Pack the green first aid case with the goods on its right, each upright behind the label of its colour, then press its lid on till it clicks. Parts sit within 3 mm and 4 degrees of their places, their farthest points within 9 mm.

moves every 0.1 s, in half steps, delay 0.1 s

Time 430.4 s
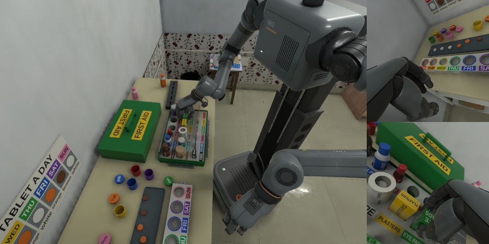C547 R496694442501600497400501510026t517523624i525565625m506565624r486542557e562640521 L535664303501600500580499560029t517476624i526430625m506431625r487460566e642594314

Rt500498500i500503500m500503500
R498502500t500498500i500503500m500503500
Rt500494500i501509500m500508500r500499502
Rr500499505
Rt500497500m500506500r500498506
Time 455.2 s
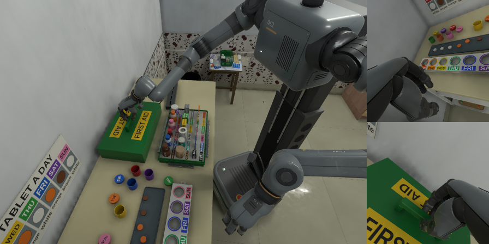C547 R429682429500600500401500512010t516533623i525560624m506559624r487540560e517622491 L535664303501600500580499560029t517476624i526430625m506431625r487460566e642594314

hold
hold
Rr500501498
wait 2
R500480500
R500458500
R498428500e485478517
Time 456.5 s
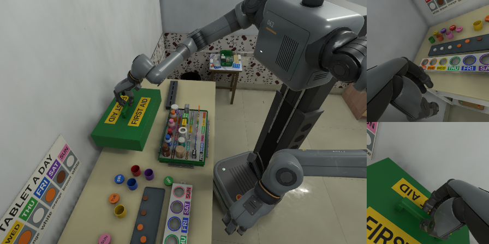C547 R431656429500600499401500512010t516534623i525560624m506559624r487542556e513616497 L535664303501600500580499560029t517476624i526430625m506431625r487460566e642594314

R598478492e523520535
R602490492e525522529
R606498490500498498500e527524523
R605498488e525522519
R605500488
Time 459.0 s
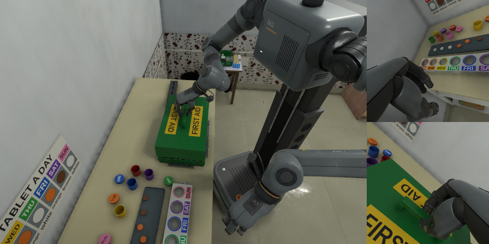C547 R497669422499600500400499504010t517534623i525561624m506559624r486543556e533631511 L535664303501600500580499560029t517476624i526430625m506431625r487460566e642594314

R502504500
R500498500
hold
hold
hold
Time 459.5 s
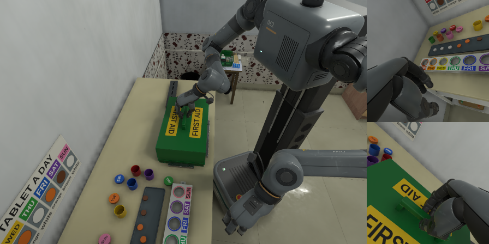C547 R497671422499600500400499505010t517533623i525560624m506559624r486543556e534632511 L535664303501600500580499560029t517476624i526430625m506431625r487460566e642594314

R500500500
R502504500
R502508500
R500508502
R500508502
R500508500
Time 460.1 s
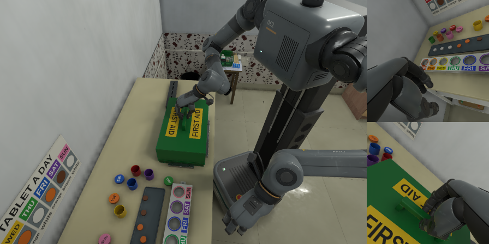C547 R497672422499600500400499505010t517533623i525560624m506559624r486543556e534632511 L535664303501600500580499560029t517476624i526430625m506431625r487460566e642594314

R500508500
R502508500t502529488m500483491
hold
hold
hold
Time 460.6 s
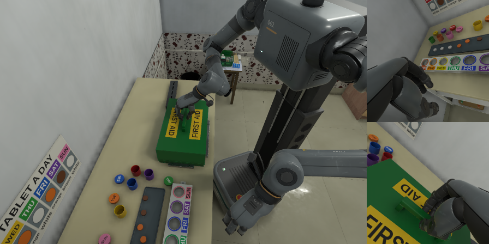C547 R497674422498600500400498505010t517533623i525560624m506559624r486543556e535632511 L535664303501600500580499560029t517476624i526430625m506431625r487460566e642594314

R500510502
R500516502
R502520502
R502524502
R500528502
R500532502t504530486i499486495m500485493
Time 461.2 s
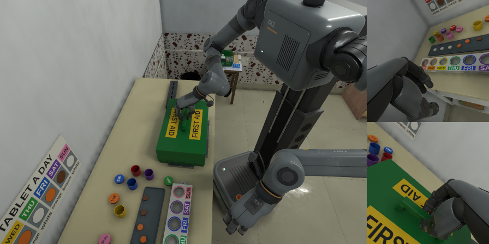C547 R497674422497600499400497505010t516533623i525560624m506558624r486543556e535632511 L535664303501600500580499560029t517476624i526430625m506431625r487460566e642594314

R502536502
R502538502
R500538502
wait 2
R500526504
R502516504e498496504
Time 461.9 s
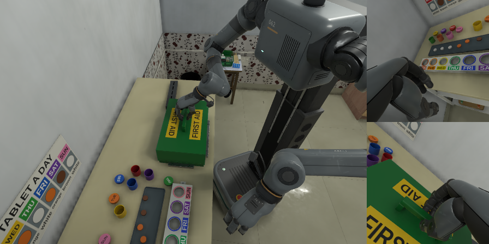C547 R497675422497600499400497505010t516533622i525560624m506558623r486543556e535633511 L536664303501600500580500560029t517476624i526430625m506431625r487460566e642594314

R500506502
R502498502
R502496502
hold
hold
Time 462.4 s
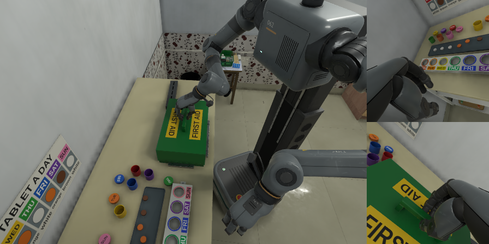C547 R497674422499600500400499505010t517533623i525560624m506559624r486543556e534632511 L535664303501600500580499560029t517476624i526430625m506431625r487460566e642594314

R500496502
R500494502
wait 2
R502496500t503523491i499489496m500488494
R502498500t501508498i500496499m500496498
Rt500499500i500501500m500501500
Rt500499500
Rt500499500i500502500m500502500
R500496500t500501500i500500499m500500499
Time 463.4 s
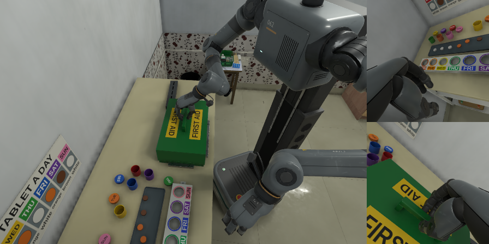C547 R497674422498600500400498505014t517531623i525562625m506561625r486543556e534632511 L535664303501600500580499560029t517476624i526430625m506431625r487460566e642594314

R500482500t500497500i500503500m500503500
R502468500t500491500i501509500m500510500r500498504
R502454502t500485500i501515500m500515500r500497506
R502446508t500483500i502517500m500518500r500498508
R505446522t500485500i501514500m500515500e491484518
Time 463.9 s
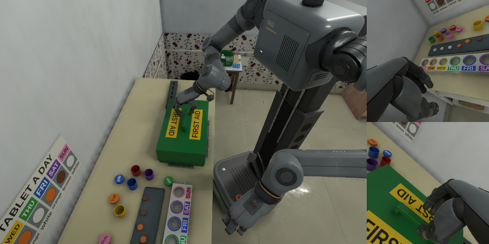C547 R497666422499600500400499505036t517520623i526573624m506573624r487540561e534631511 L535664303501600500580499560029t517476624i526430625m506431625r487460566e642594314

R511450540r500500504
R516458561
R519464575r500500502
R520470567i500501500
R516476549500498500500e573530527
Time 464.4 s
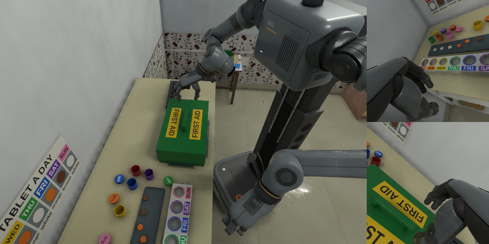C547 R501654437498600499400498504060t517508623i527584624m506585625r487540566e536626523 L535664303501600500580499560029t517476624i526430625m506431625r487460566e642594314

R513480540e643600473
R513484538e673616430
R511490536e657588410
R505496524e599546431
Re537516469
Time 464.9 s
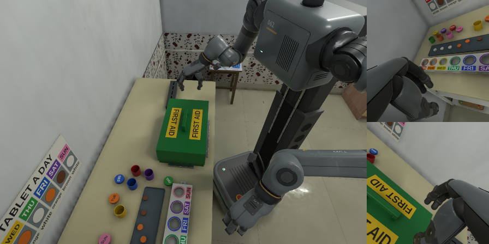C547 R504649447499600499400499504060t517508623i527585624m506585625r487540567e570645515 L535664303501600500580499560029t517476624i526430625m506431625r487460566e642594314

R498502502
hold
hold
hold
hold
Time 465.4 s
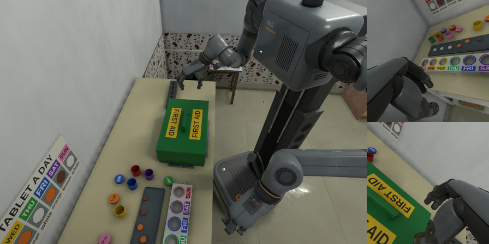C547 R504649448498600499400498504060t517508623i527585624m506585625r487540567e575647511 L535664303501600500580499560029t517476624i526430625m506431625r487460566e642594314

hold
hold
hold
hold
hold
